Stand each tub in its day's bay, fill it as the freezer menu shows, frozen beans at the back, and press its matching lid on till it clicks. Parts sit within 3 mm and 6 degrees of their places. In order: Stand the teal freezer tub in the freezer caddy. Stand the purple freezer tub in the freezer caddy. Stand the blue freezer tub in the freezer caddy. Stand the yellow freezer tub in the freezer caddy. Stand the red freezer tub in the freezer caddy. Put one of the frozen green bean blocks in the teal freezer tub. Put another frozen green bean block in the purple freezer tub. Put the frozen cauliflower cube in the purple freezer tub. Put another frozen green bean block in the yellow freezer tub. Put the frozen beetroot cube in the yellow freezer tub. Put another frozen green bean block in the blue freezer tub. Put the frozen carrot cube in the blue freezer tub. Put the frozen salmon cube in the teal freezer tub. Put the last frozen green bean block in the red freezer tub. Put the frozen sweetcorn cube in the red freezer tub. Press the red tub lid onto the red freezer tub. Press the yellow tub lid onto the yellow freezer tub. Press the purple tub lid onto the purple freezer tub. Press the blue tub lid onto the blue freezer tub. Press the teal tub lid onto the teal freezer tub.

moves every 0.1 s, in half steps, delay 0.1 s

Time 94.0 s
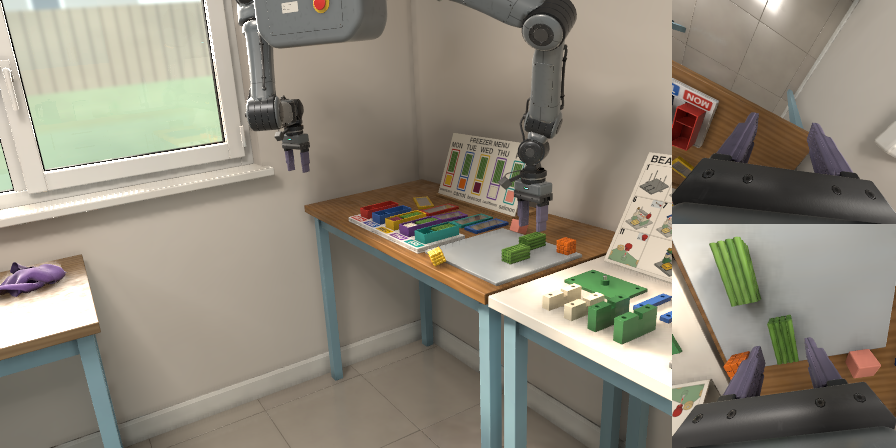C518 R627635622500600500454500589054e622501583 L458607747500600500426500568066e447543657

hold
R500512500500498500500
R500524500
R500528502
R500524502500498500476
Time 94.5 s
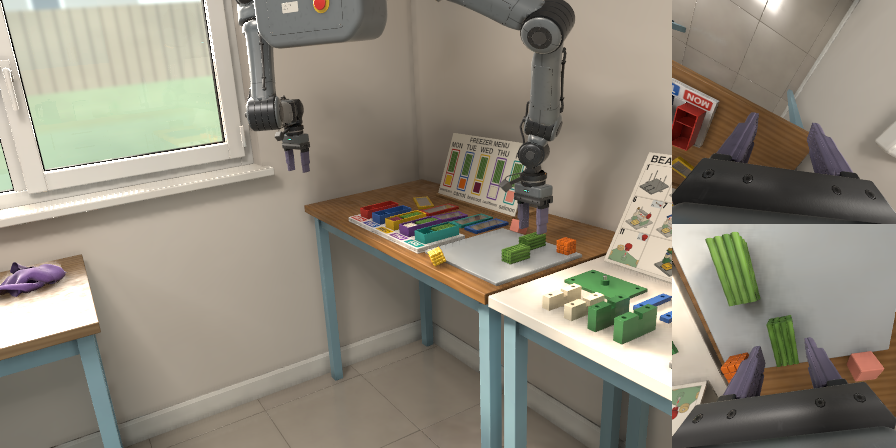C518 R627638623500600500453500588054e621503584 L458607747500600500426500568066e447543657

R500516500
R500508498
hold
hold
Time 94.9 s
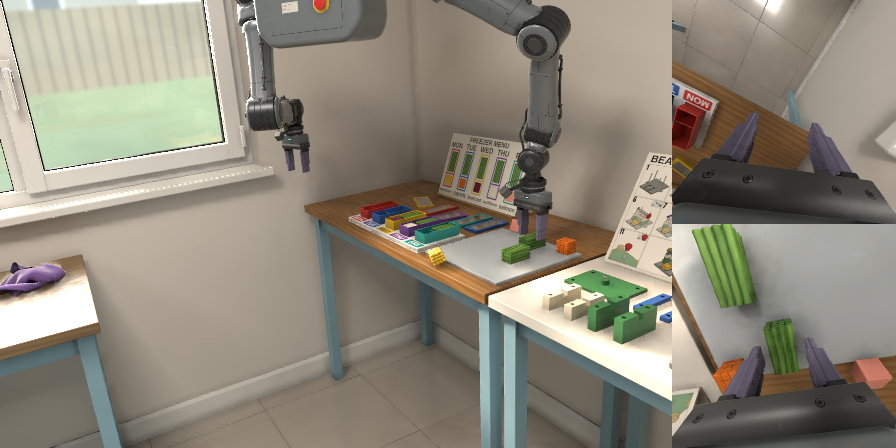C518 R627642623500600500453500588054e620506585 L458607747500600500426500568066e447543657

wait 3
R500500500500500500495
hold
hold
R498476504
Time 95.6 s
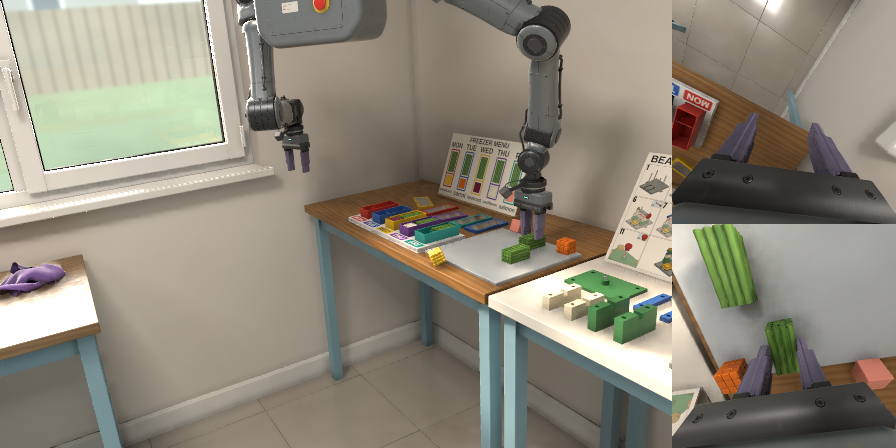C518 R627642623500600500453500588034e620506585 L458607747500600500426500568066e447543657

R490452512
R470438534
R444436560500502500500e516476504
R426456582
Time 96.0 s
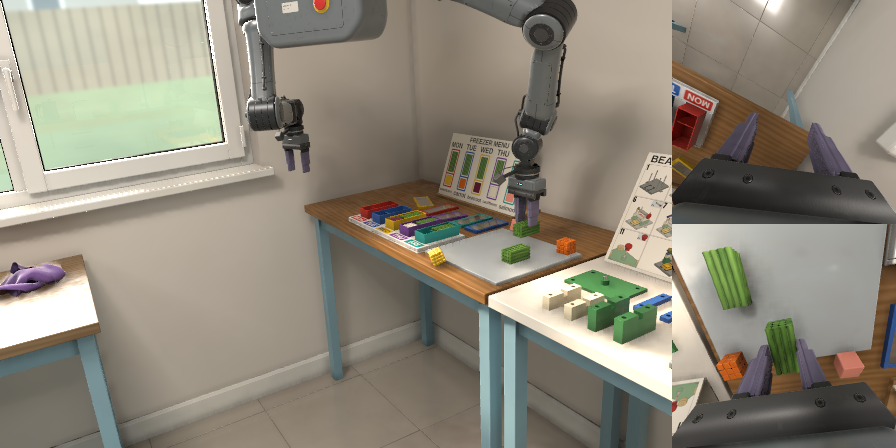C518 R622631628500600500453500588034e622501583 L458607747500600500426500568066e447543657

R420480590
R414494592
R414500590
R416500592
